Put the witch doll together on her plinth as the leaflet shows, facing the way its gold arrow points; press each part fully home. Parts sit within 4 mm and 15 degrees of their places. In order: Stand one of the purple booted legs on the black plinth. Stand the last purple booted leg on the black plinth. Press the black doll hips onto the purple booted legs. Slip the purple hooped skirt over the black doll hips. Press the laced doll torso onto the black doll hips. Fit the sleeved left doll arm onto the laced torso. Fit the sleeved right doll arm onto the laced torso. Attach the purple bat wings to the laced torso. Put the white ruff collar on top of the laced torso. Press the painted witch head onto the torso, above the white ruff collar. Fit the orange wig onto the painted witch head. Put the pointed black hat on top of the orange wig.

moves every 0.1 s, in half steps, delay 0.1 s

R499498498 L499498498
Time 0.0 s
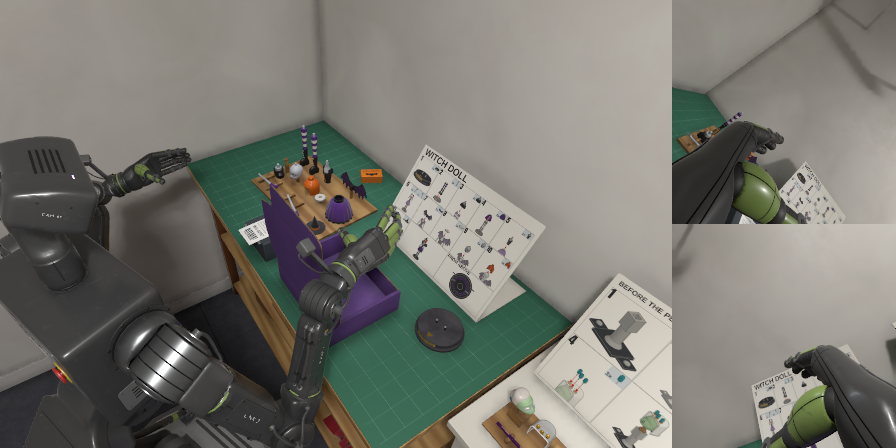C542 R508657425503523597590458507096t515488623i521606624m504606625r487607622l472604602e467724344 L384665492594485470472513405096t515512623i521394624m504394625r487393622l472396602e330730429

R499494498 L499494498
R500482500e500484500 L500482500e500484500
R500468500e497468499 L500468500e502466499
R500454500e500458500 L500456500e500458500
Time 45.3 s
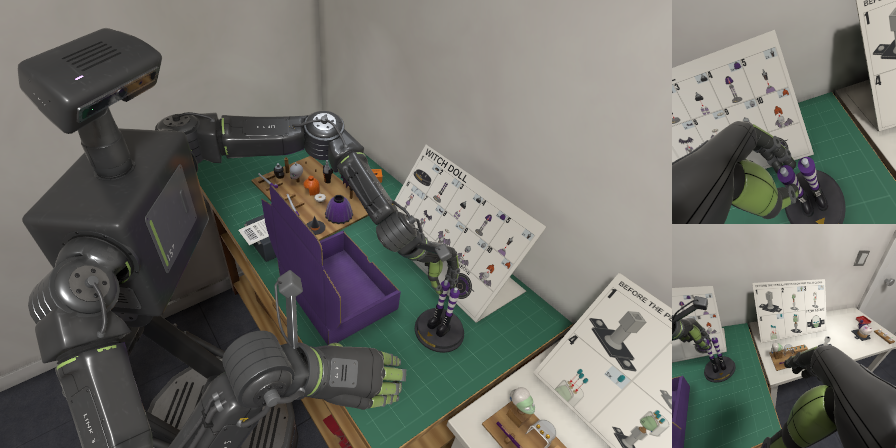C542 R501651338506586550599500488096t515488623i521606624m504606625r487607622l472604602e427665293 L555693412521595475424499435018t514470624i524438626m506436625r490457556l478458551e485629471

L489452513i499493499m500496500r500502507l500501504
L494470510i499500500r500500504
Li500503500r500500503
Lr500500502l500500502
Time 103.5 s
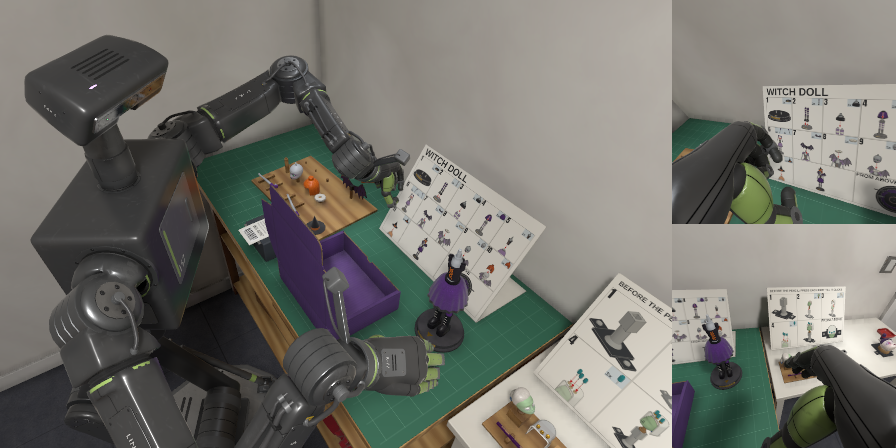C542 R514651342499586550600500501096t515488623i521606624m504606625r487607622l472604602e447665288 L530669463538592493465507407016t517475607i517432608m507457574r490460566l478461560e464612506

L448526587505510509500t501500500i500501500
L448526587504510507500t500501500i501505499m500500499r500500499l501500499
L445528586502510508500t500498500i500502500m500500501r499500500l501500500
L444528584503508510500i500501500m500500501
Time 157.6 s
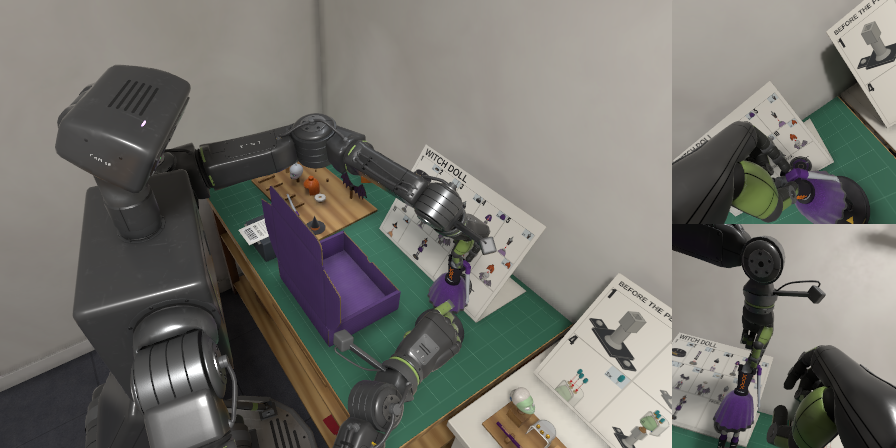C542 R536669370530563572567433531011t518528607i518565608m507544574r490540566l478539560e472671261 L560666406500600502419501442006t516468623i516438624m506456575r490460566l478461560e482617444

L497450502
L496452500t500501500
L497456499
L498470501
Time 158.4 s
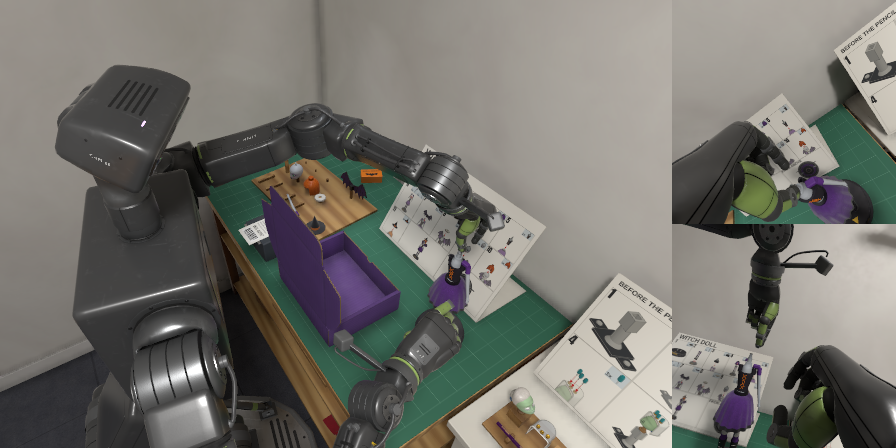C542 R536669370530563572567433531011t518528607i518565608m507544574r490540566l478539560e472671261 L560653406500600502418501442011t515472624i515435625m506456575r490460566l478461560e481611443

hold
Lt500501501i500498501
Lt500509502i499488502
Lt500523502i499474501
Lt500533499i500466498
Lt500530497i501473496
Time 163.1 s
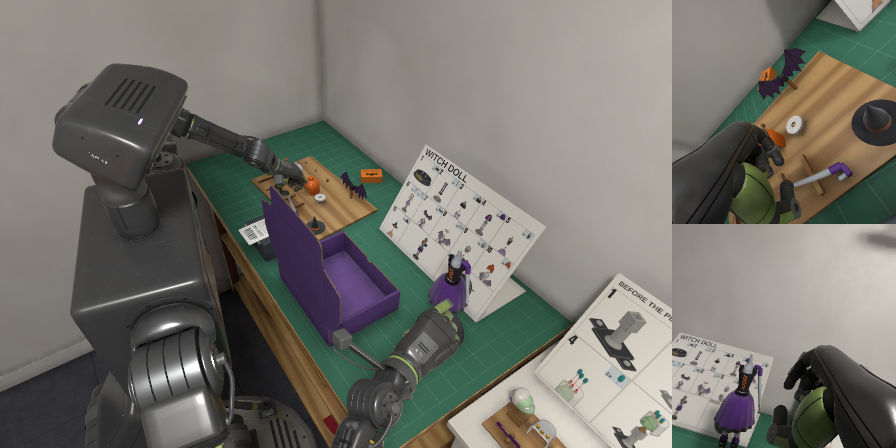C542 R536669370530563572567432531011t518528607i518565608m507544574r490540566l478539560e472670261 L456720529491599512416499446009t518471606i518436608m506457574r490460566l478461560e378629499

hold
hold
hold
hold
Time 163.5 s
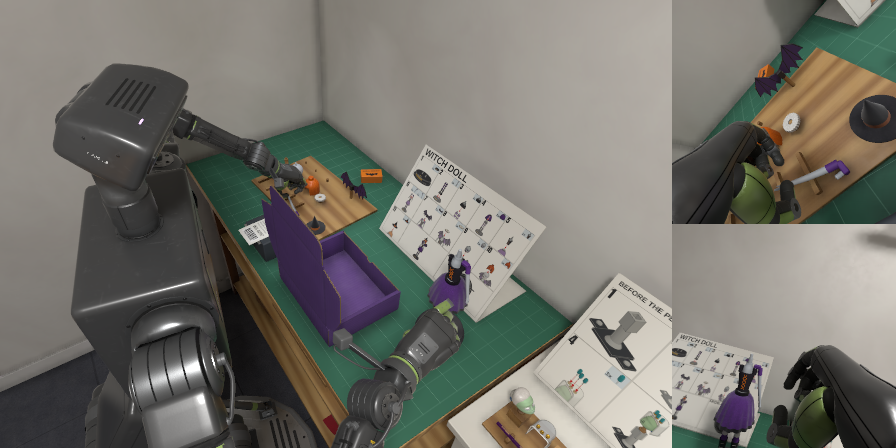C542 R536669370530563572567433531011t518528607i518565608m507544574r490540566l478539560e472670261 L456721529491599512416499446009t518471606i518436608m506457574r490460566l478461560e378630499

L503496498
hold
L503498496
L501498497
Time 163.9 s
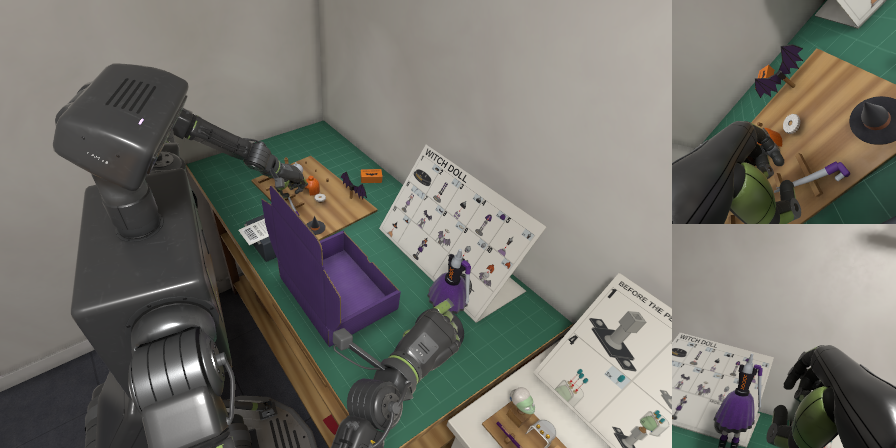C542 R536669370530563572567433531011t518528607i518565608m507544574r490540566l478539560e472670261 L457721529491599512416499446009t518471606i518436608m506457574r490460566l478461560e378630499

hold
hold
L494516506503498501500
L489534513504496503500
L490538510
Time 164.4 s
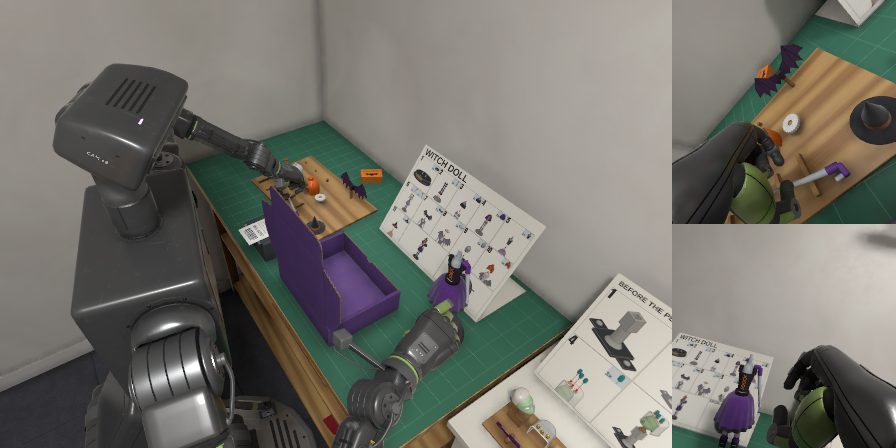C542 R536669370530563572567432531011t518528607i518565608m507544574r490540566l478539560e472670261 L456723530491599512416499445009t518471606i518436608m506457574r490460566l478461560e380630499

R499498498 L494534506501498502500
L497524502
L498516501
hold
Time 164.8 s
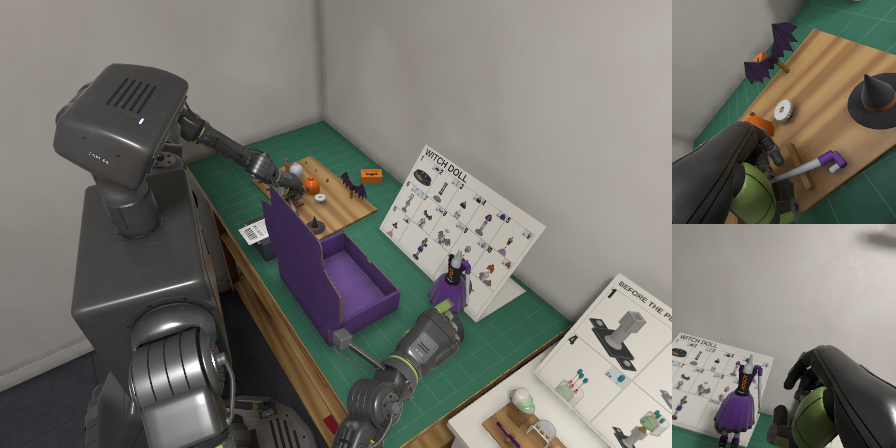C542 R536669370530563572567433531011t518528607i518565608m507544574r490540566l478539560e472670261 L455731532489599513417498444009t518471606i518436608m506457574r490460566l478461560e384631501

L499500498
hold
Lt500496500i501505500
hold
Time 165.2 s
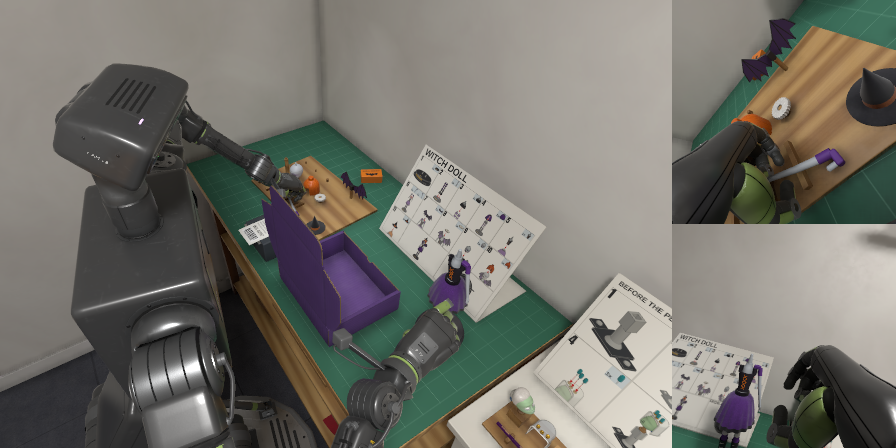C542 R536669370530563572567433531011t518528607i518565608m507544574r490540566l478539560e472670261 L455732532489599513417499444009t518471606i518436608m506457574r490460566l478461560e385632501

Lt499496500i500505500
Li500505500
Lt500498500i501505500
Lt500502500i501505500
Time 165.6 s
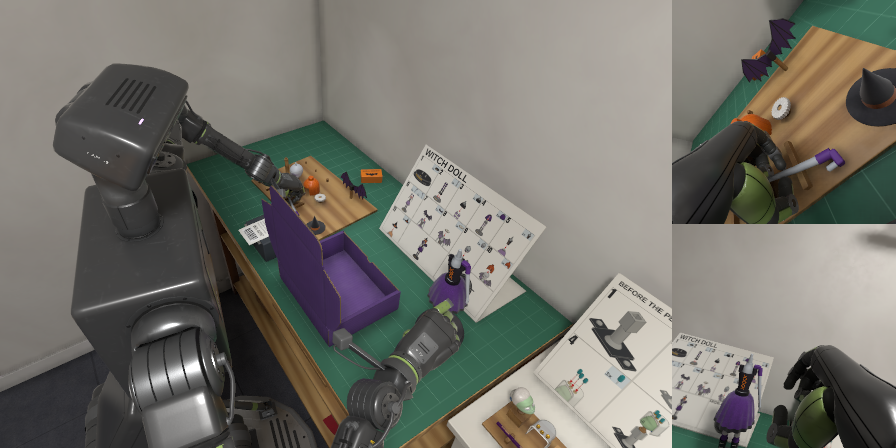C542 R536669370530563572567433531011t518528607i518565608m507544574r490540566l478539560e472670261 L455732532489599513417499444001t517466606i518442608m506457574r490460566l478461560e385632501

Lt500503500i500505500
Lt500501500i500501499
Lt500496499i500502498m500500499r500500498l501500498
Lt501494499i501502498m500500497r500500497
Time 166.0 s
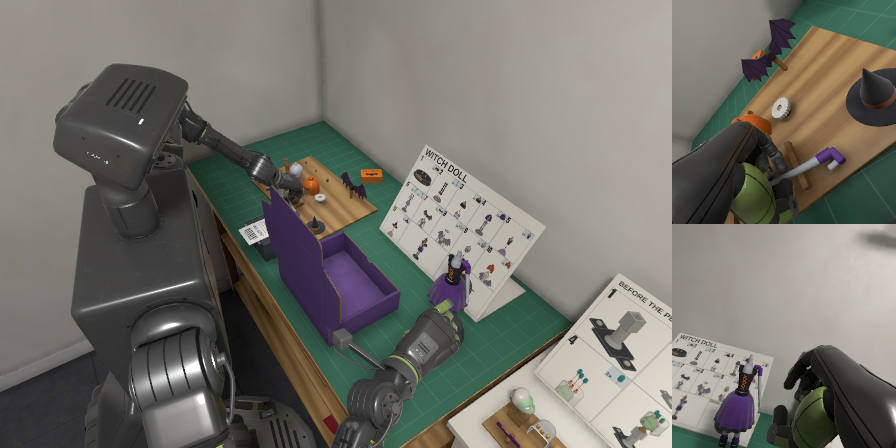C542 R536669370530563572567433531011t518528607i518565608m507544574r490540566l478539560e472670261 L455732532489599513417499444001t517468606i519446608m506457574r490460566l478461560e385632501

Lr500500497l501500497
Li500503499m500500497r500500497
L499492498i500504499m500500497r500500497l501500497
L499484498m500500497r500500497
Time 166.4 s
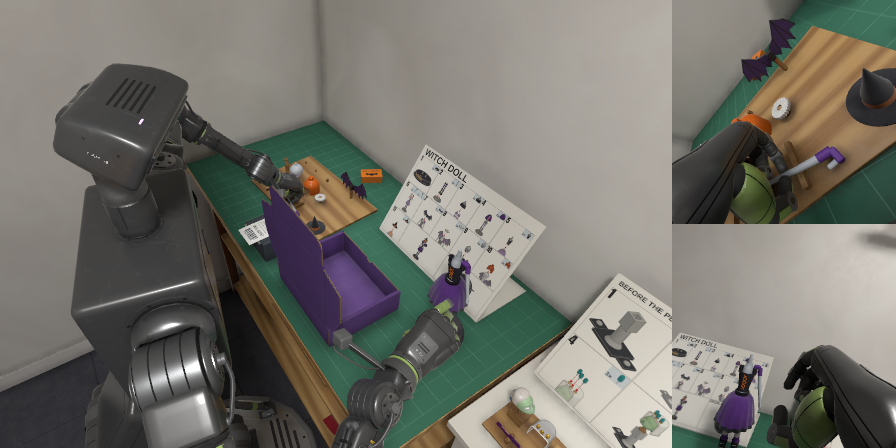C542 R536669370530563572567433531011t518528607i518565608m507544574r490540566l478539560e472670261 L455731532489599513417499444000t518465606i519447608m507457570r490460562l479461556e385632501

L501476497t500496498i501504498m500500497r500500497l500500498
L499474498i501504498m500500497r500499498l500499498
L499474498
L499474498
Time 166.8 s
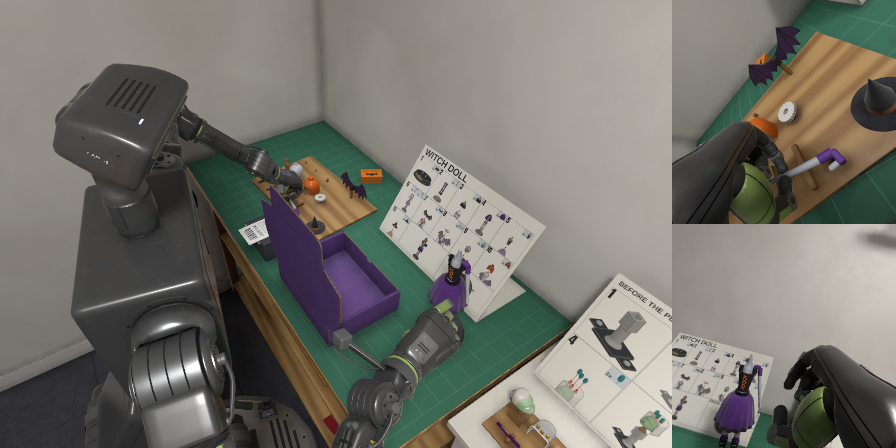C542 R536669370530563572567433531011t518528607i518565608m507544574r490540566l478539560e472670261 L455727532489599513417499444000t518465606i519447608m507457566r490460559l479460554e382631500

L499474498m500499498r500499499l500499499
L501474497
L499480498
Lr499499499
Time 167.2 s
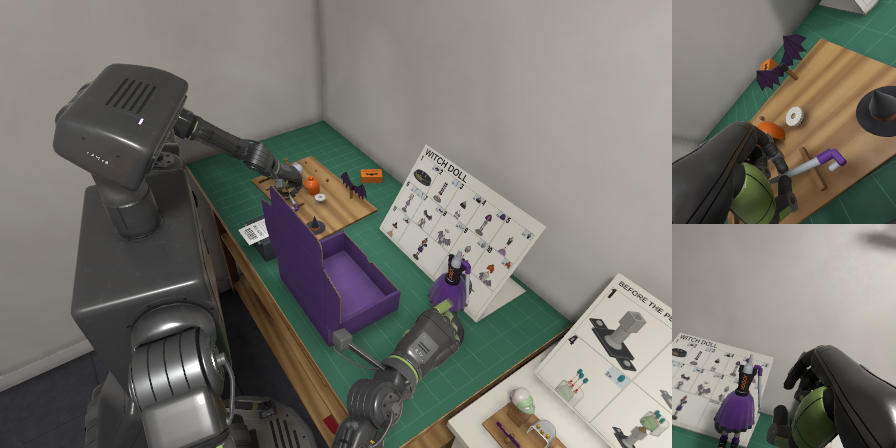C542 R536669370530563572567433531011t518528607i518565608m507544574r490540566l478539560e472670261 L455722532489599513417499444000t518465606i519447608m507456564r490459558l479459553e379630499

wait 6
Rt500500501i500501502
Rt500494509i498509511
Rt501479517i497524517
Rt500468515i498532512
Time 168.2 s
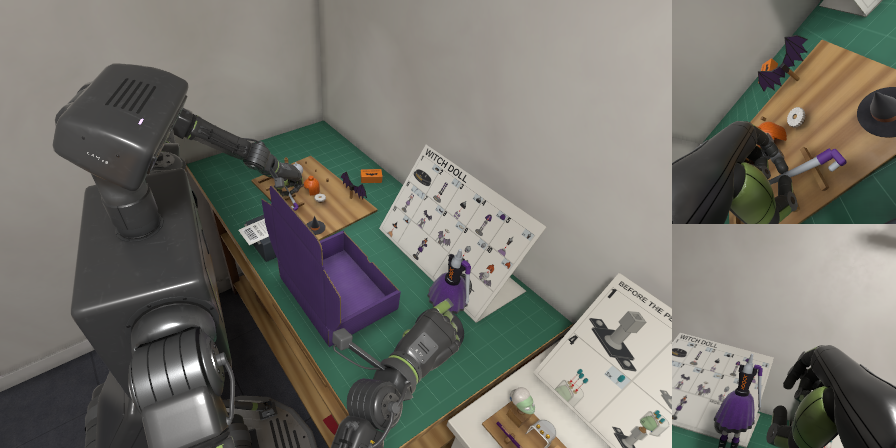C542 R536669370530563572567433531014t518527609i517568613m507544574r490540566l478539560e472670261 L455722532489599513417499444000t518465606i519447608m507456564r490458558l478459552e379629499

Rt498468506i500525504
Rt498481500i501516499
Rt497490499
hold
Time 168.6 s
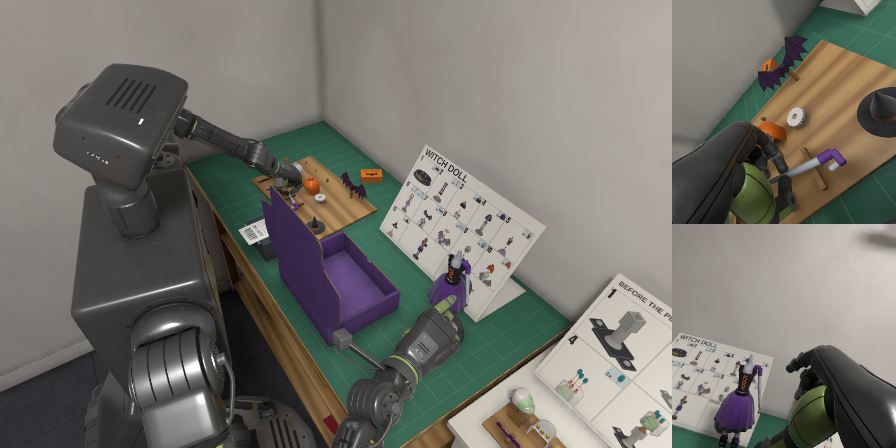C542 R536669370530563572567433531067t517492624i515603624m507544574r490540566l478539560e472670261 L455722532489599513417499444000t518465606i519447608m507456564r490458558l478459552e379629499

hold
hold
R500500496503502510500t500511502i499489502 L520488478499502498500
R501500493506506519500t500516502 L541480454499506498500
R500500491508508527500t501514501i500485501 L556472436497510499500
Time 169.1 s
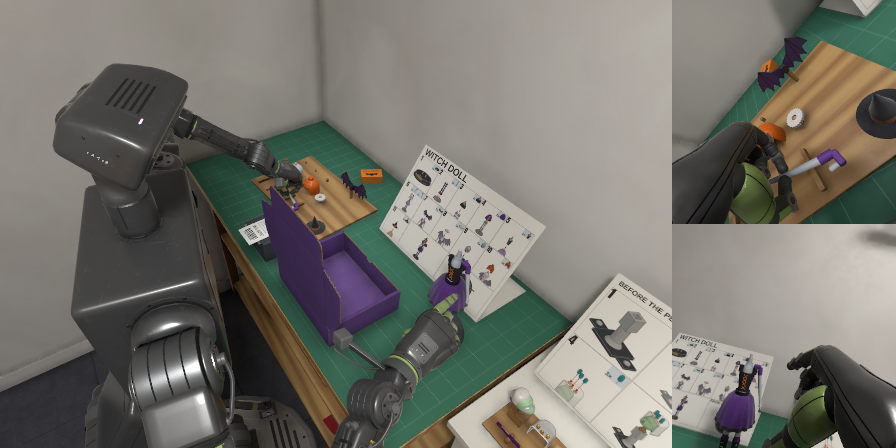C542 R536669370529563572569434530068t515490624i515603625m507544574r490540566l478539560e472670261 L456721530490599513417499444000t518465606i519447608m507456564r490458558l478459552e379630499

R499500489509510532500t500510500i500489500 L565466427497512499500
R499498489509510532500t500509500i500490500 L571466421497512499500
R500500491509510532500t500511500i500489500 L571466421496510500500
R500500491510510534500t500510500i500489500 L569466422496510500500
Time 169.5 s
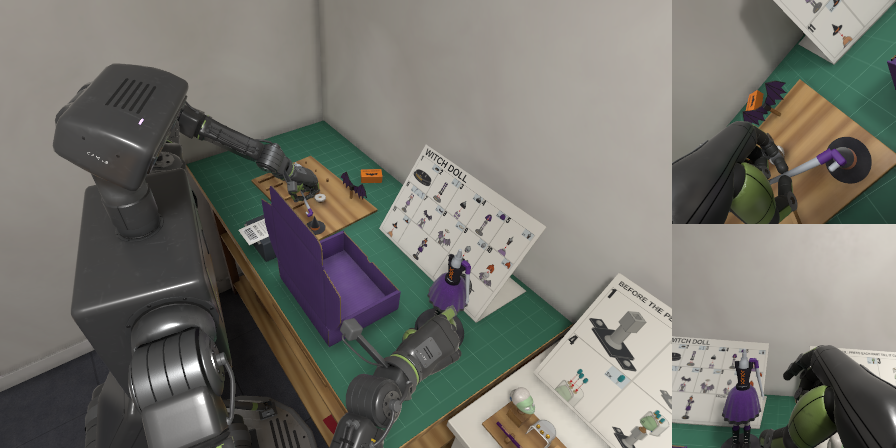C542 R535669368520564574584450521043t515507625i515586626m507544574r490540566l478539560e473670261 L470715515492599512413498452000t518465606i519447608m507456564r490458557l478459552e385630501

R498500492510510534500t500509500i500489500e506496499 L569466422495512498500e559498511
R498500492510510534500t500508500i500489500 L569466422495512498500
R500500491510510534500t500509500i500494500 L569464422497512499500
R499500489509510532500t500501499i500496499 L565466420497512499500
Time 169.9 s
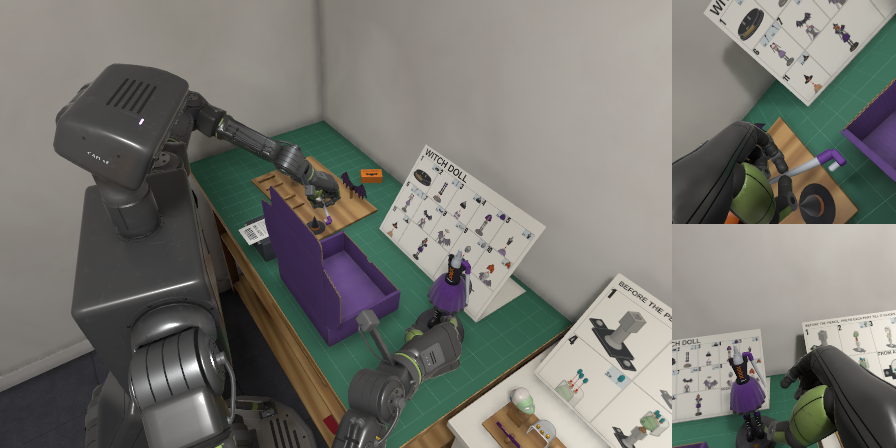C542 R535669367509562578596473511024t515519625i515572626m507544574r490540566l478539560e474669261 L486707498493599509409497459000t518465606i519447608m507456564r490458557l478459552e398631503

R497500490509510532500t501506498i501492498m500500499r500500499l501501499 L564466418495512498500
R497500490510510534500t500502499i500497499m499500500r500500501l501500500 L561466416495512498500e578490495
R498500492510510534500t500506499i500495499m500500499r500500499l500500499 L557466413496512497500
R498500492507510533500t500509499i500494499m500500497r500500497l500500497 L551466412497512499500
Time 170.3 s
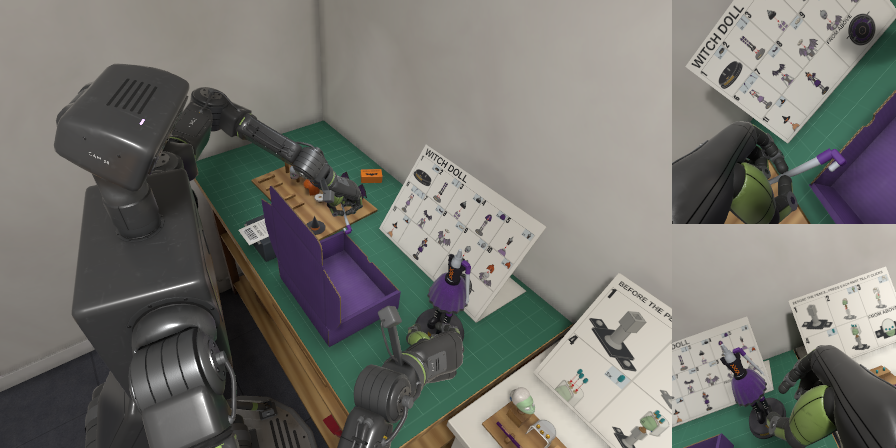C542 R535670366500558582600497502014t515525624i516564624m506544574r490540566l479539559e476668261 L501701480494600507405497468000t518465606i519447608m507456564r490458557l478459552e415630503

R497500490507510533500i501493499l501500497 L547468407496512500500
R497502490510510534500t500496501i500505501m500500502r500500502l500500502 L544468407495510498500
R496502493510510534500t499494502i499508502m500500502r500500502l500500502e503502501 L540468404496510497500e577488473
R496500493509510532500m500500502r500500502l500500502e506498503 L535468403496512497500e576484469
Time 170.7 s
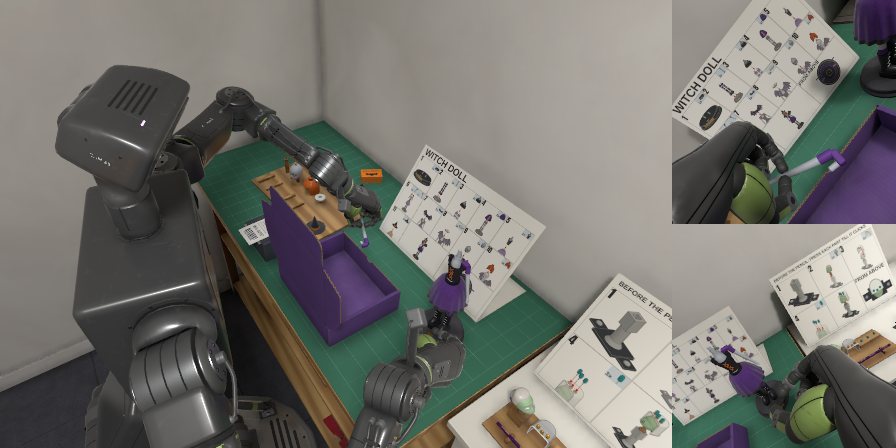C542 R534670364492552585597523495005t515532623i516560624m507544572r490540564l479539557e477667262 L512694460495600504403496476000t518465606i519447608m507456564r490458557l478459552e431628499

R496500493509510532500m500500501r500500501 L533468404496512500500e574486463
R497502490510510534500e503494501 L532470402496512500500e573490459
R497502490510510534500e505500502 L532470402495512498500e572490453
R496502493509510532500 L532470402495512498500e569492448
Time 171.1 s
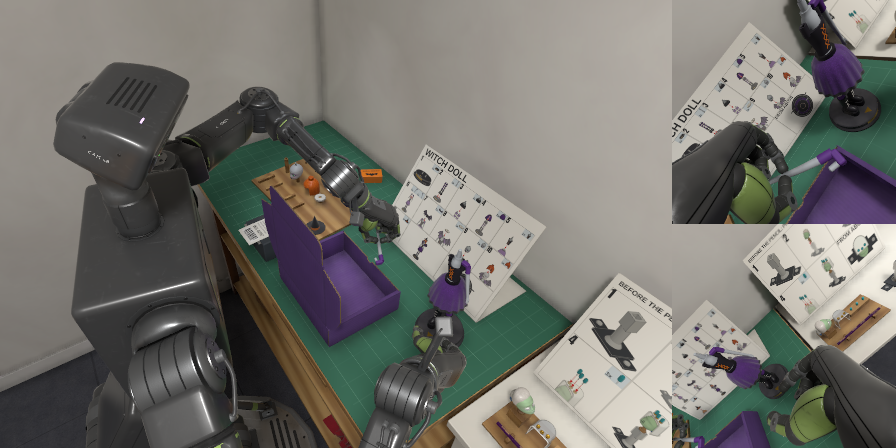C542 R534671362487543589587548490014t515526625i515567626m507544574r490540566l479539559e478666262 L520687438496600502401496485000t518465606i519447608m507456564r490458557l478459552e448625491

R494500494509510532500 L532468402496512497500e565488445
R494500494510510534500 L532468402496510497500e564488439
R496502493508510535500 L530470403495510498500e560488435
R496502493507510533500 L530470403495512498500
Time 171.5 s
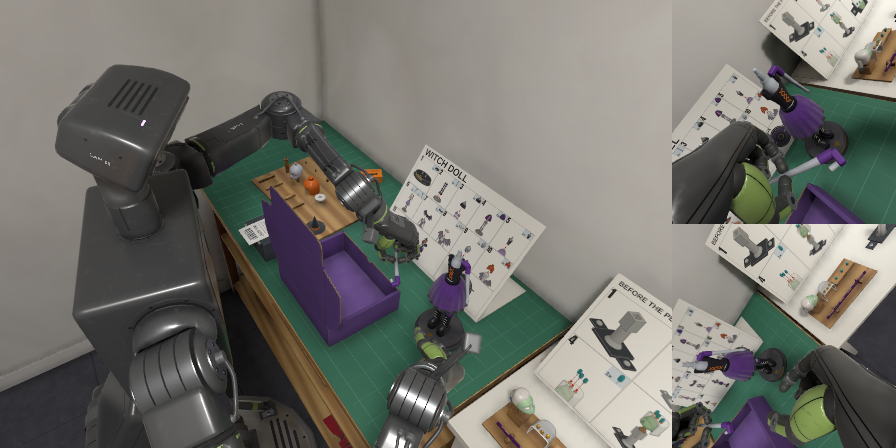C542 R533671361485533593571569487015t515526625i515567626m507544574r490540566l479539559e479666262 L528681416497600500400497494000t518465606i519447608m507456564r490458557l478459552e463623479

R494502494509510532500 L529470408497512499500
R493500495510510534500 L524474425497510499500
R493502495510510534500 L517482445496506497500
R495500496509510532500 L507490471
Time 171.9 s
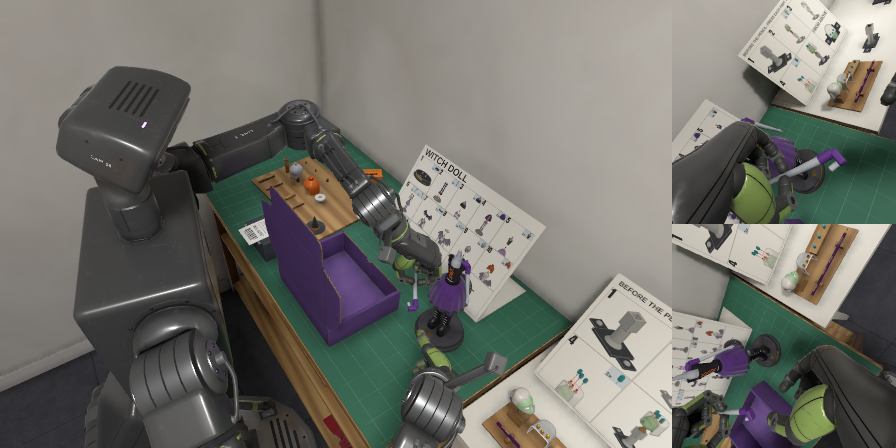C542 R533672359485523596550586487015t515526625i515567626m507544574r490540566l479539559e480667263 L535675396497600498400497503000t518465606i519447608m507456564r490458557l478459552e474621465

R495502496509510532500
R493500495509510532500
R493502495510510534500 L497498502
R495502498510510534500
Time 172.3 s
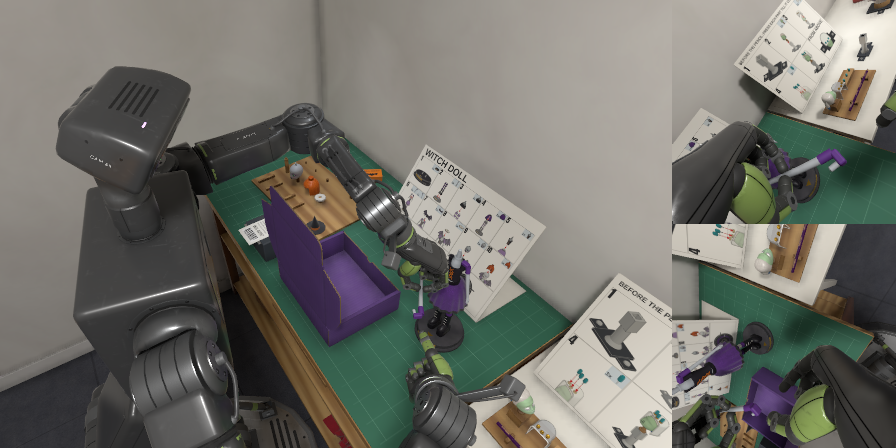C542 R532672358489513599526596490015t515526625i515567626m507544574r490540566l479539559e479668263 L536674392497600496400498504000t518465606i519447608m507456564r490458557l478459552e475621462

R495502507508508530500
R493500529505506520500 L498498501
R494500542503504510500
R494498531502502503500
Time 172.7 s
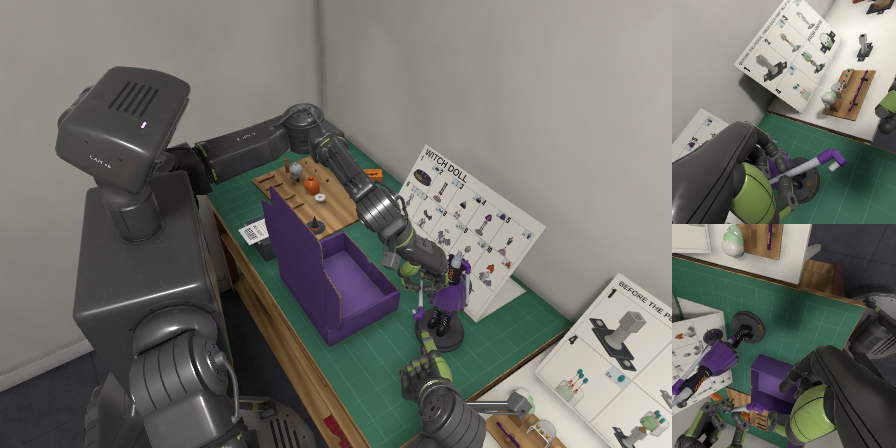C542 R532672360493505600503600495015t515526625i515567626m507544574r490540566l479539559e480669265 L536674392497600496400498504000t518465606i519447608m507456564r490458557l478459552e475621462

R495498512
hold
hold
hold
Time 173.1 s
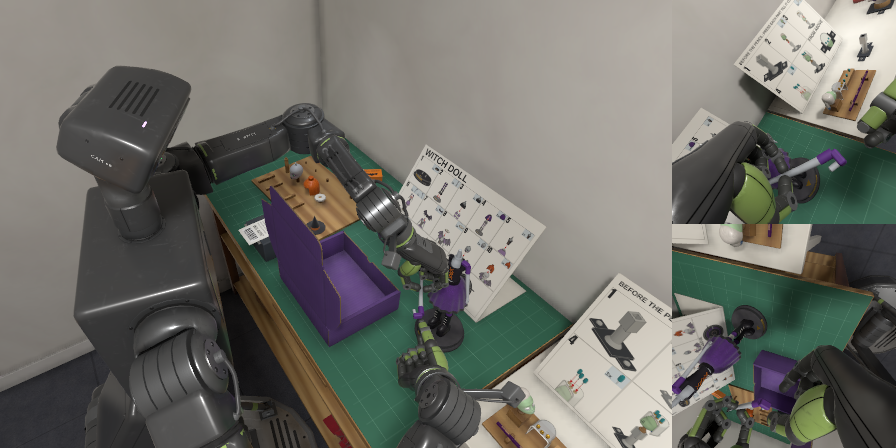C542 R531673364494504600502600496015t515526625i515567626m507544574r490540566l479539559e482671267 L536674392497600496400498503000t518465606i519447608m507456564r490458557l478459552e475621462

hold
L496498505
hold
hold
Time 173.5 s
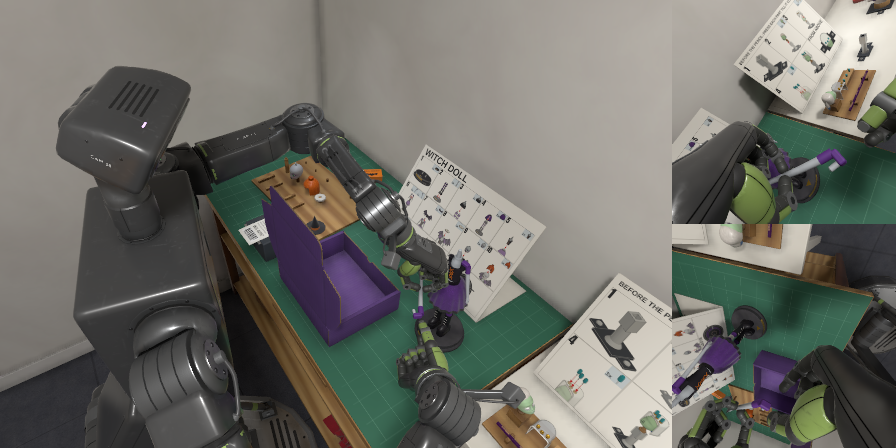C542 R531673364494504600502600496015t515526625i515567626m507544574r490540566l479539559e482671267 L536674392497600496400498504000t518465606i519447608m507456564r490458557l478459552e475621462

hold
R501502511504496503500
R506504522506494503500
R505504529506494503500
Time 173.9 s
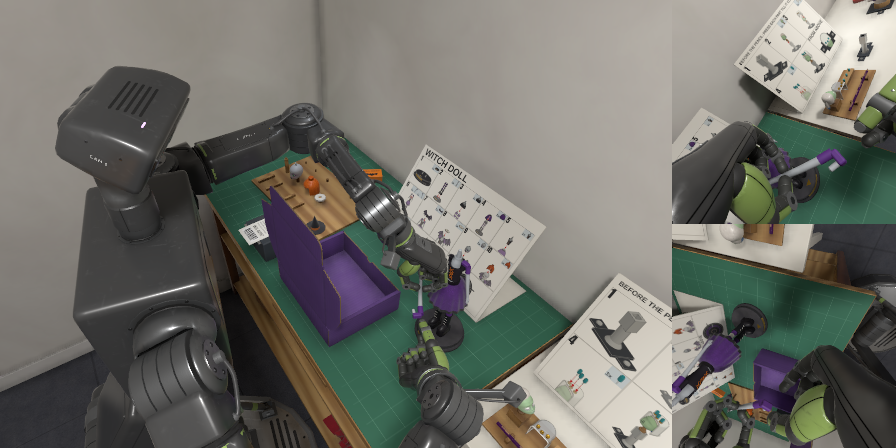C542 R532673365492502600500600498015t515526625i515567626m507544574r490540566l479539559e482672268 L536674392498600496400498504000t518465606i519447608m507456564r490458557l478459552e475621463

R500502530505496502500
R497500527 Lt501497499i501505497
R495496524
R496496514
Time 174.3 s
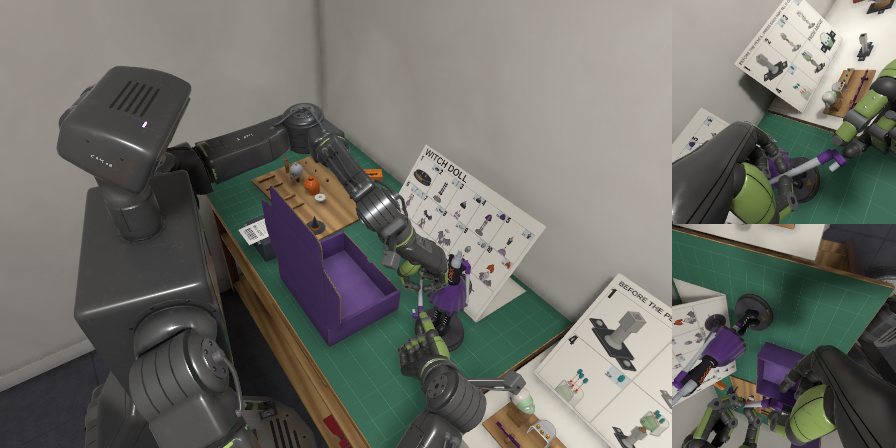C542 R532674371490499599499600501015t515526625i515567626m507544574r490540566l479539559e485675273 L536674392497600496400498503000t518465606i520447608m507456564r490458557l478459552e475621463

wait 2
R497498502
hold
R496498505501500497500
R496498505500500496500t500507500i500494500
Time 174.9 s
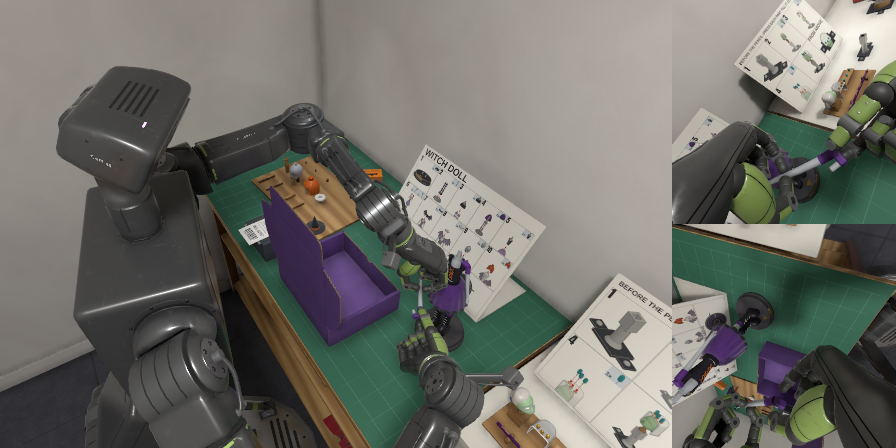C542 R532674372490499599500600501015t515526625i515567626m507544574r490540566l479539559e486675274 L536674392497600496400498504000t518465607i520448608m507456564r490458557l478459552e475621462

R496498505501502493500
R497498506501502493500t500507500i500494500
R496498505t501506500i501494500
Rt500506500i501494500
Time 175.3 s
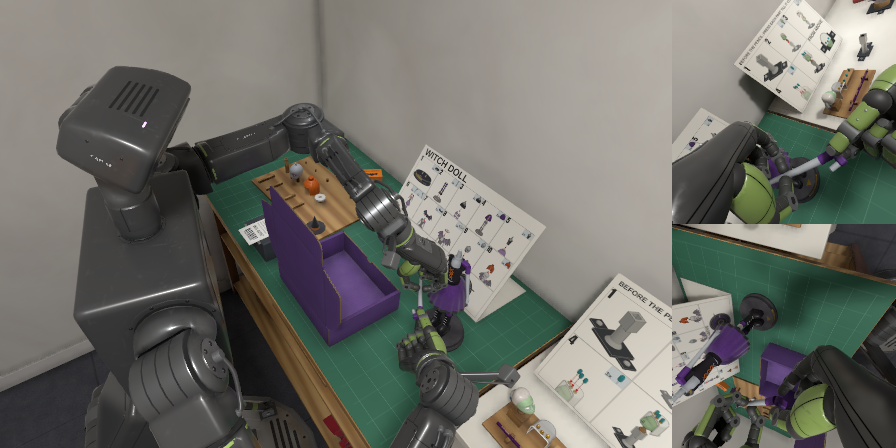C542 R532674373491499600504600501005t515533625i515562626m507544574r490540566l479539559e485676274 L536674392497600496400498504000t518465607i520448608m507456564r490458557l478459552e475621463

Rt500506500i501494500
Rt500504498i500496498
Rt501508497i501492497m500500498r500501498l500500499
Rt501511495i502489495m500500497r500500497l501500497
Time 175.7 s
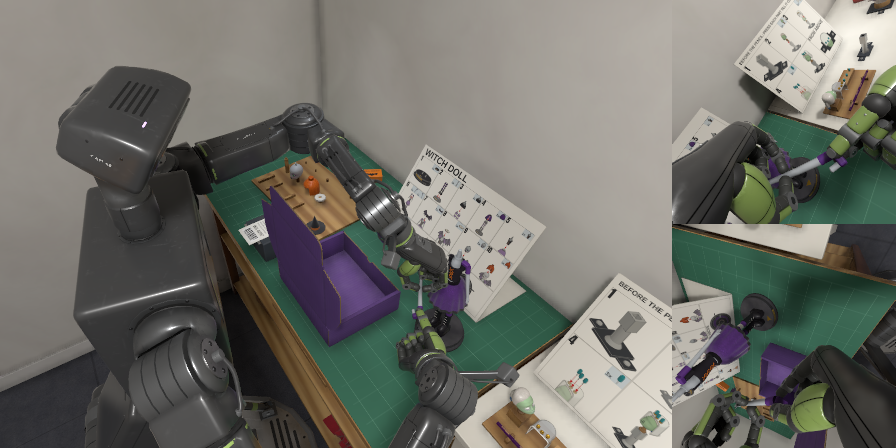C542 R532674373491499600504600501000t515536625i516558626m507544574r490540566l479539559e485676274 L536674392497600496400498503000t518465607i520448608m507456564r490458557l478459552e475621463

Rt501511496m500500497r500500497
Rm500500497r500500497l501501497
Rt501511497m500500497r500500497 Li500503498
Rm500500497r500500497l500500498 Lt500499500i500501500
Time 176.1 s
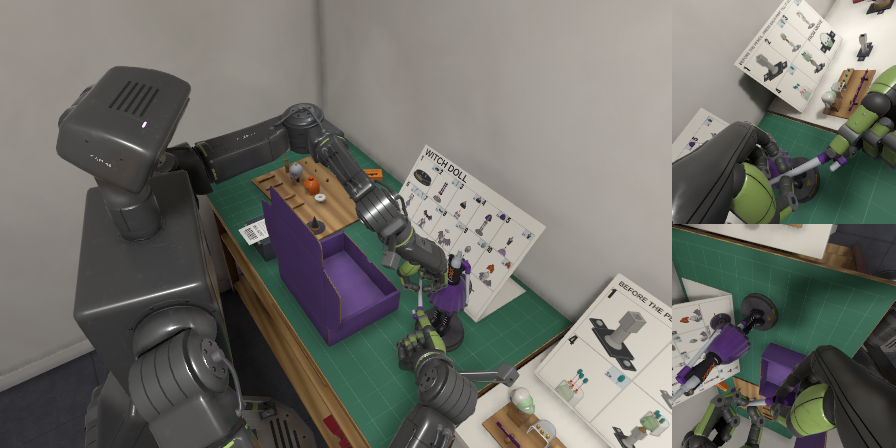C542 R532674374491499600504600501000t515536624i516558625m507544570r490540562l479540556e485676274 L536674392497600496400498504000t518465607i520448608m507456564r490458557l478459552e475621462

Ri501490497m500500497r500500497l500500498 Lt500501500i500499500
Lt500503500i500497500
Rm500500497r500501497l500501498 Lt500505501i500495499
Lt500509500i499487499m500501504r500502503l500502502
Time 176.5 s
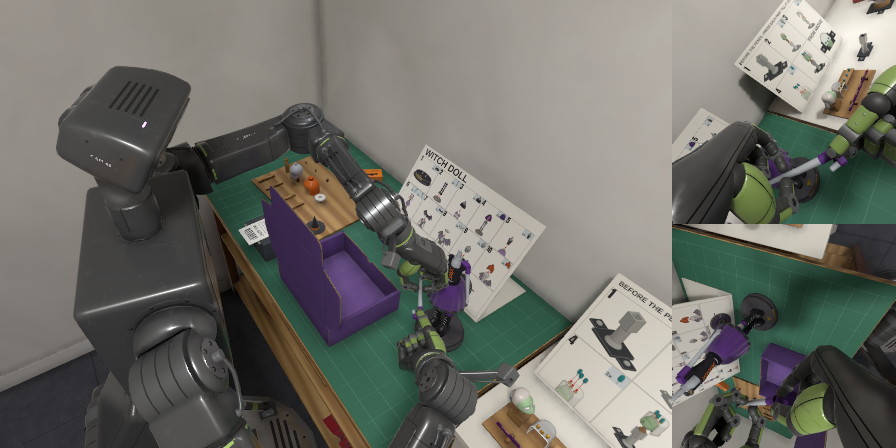C542 R532674374491499600504600501000t515537624i516558626m507544566r490540559l479540553e485676274 L536674392497600496400498504003t518468607i520444608m507456564r490458557l478459552e475621462

Rm500500497l500501498 Lt499504500i498490500m500501507r501503504l501502503
Lt499500499m500501507r500501506l501502503
Rm500501498r500501499l500501499 Lm500500505l501501503
Lm500500503r500499503
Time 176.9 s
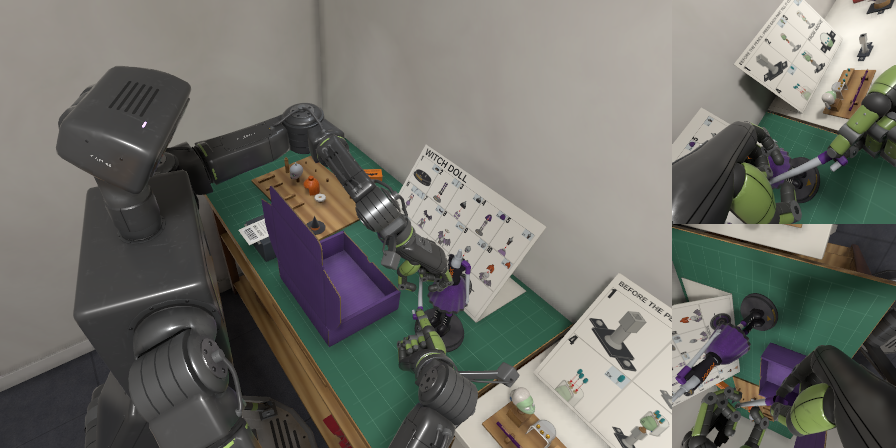C542 R532674373491499600504600501000t515537624i516558626m507544564r490541557l478541551e485676274 L536674392497600496400498504011t517472607i518435608m507457571r490460563l479461556e475621463

L497494502m500499502r500500502l500500502
Rr499501499 L497480502r500500502
L497464504l500500501
L499454503l500500501e498470497
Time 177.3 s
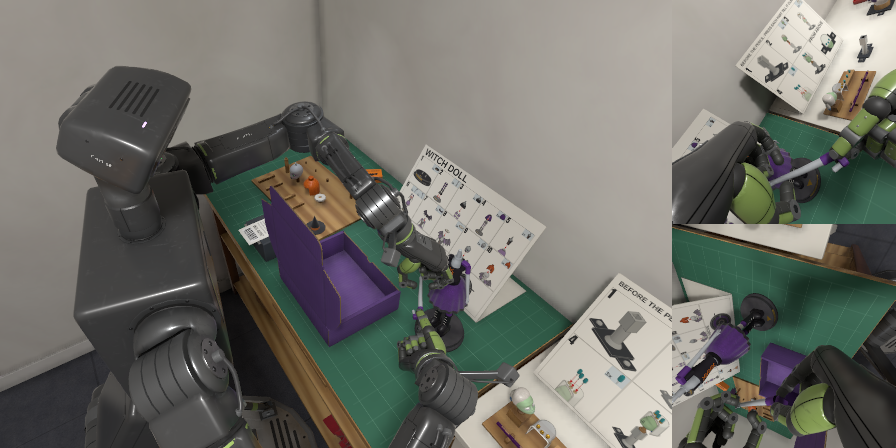C542 R532674373491499600504600501000t515537624i516558626m507545563r490542556l478542551e485676274 L536671392497600496400498504011t517471606i518434608m507456574r490460565l479461558e475620463

L499450503
L498454501500502500500l500499501
L499464503
L499478503
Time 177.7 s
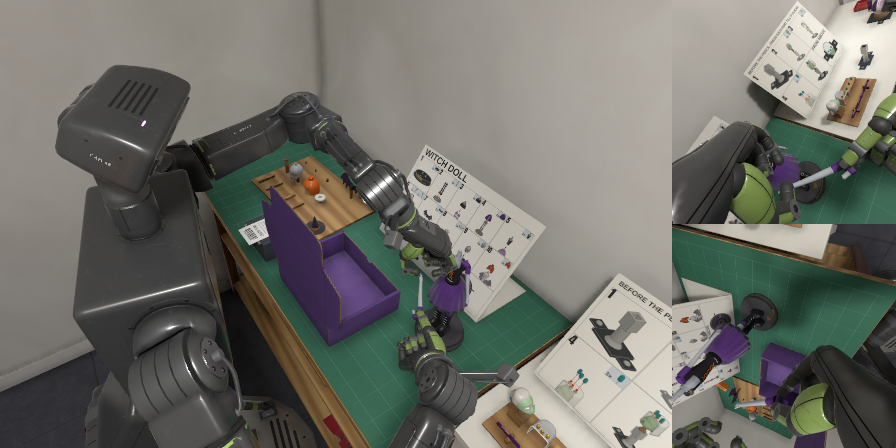C542 R532674373491499600504600501000t515537624i516558626m507545563r490542556l478542551e485675274 L536662392497600496400498504011t517471606i518434608m507456574r490460566l478461559e474614462

hold
hold
hold
R502494508496494493500 L497500531496492497500t500504500i499496500
R506492515494486485500 L496504566494482497500
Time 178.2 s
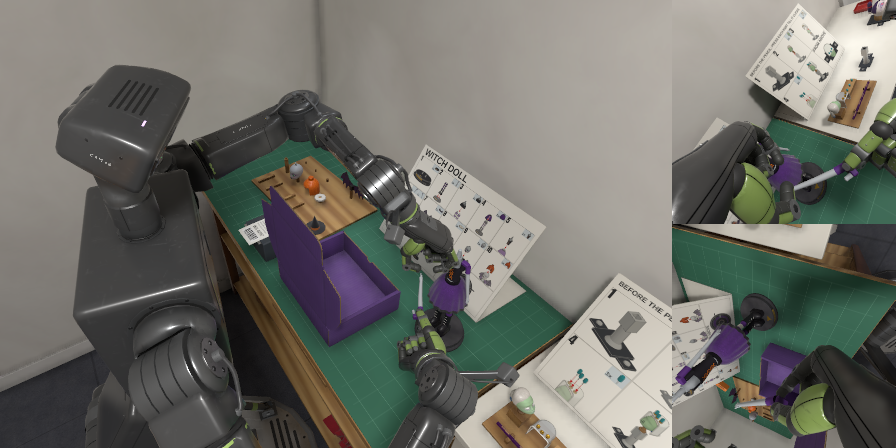C542 R532674374491499600504600501000t515537624i516558626m507545563r490542556l478542551e485675274 L537660393497600496400497504011t517471606i518434608m507456574r490460566l478461559e474613462

R509488520491480480500 L497506593488474495500
R511486524487478477500 L498508607487472493500i500499500e451518569
R512484525486478476500 L497508609486470492500t500501500e444514568
R513484523488478475500 L497508609486468492500
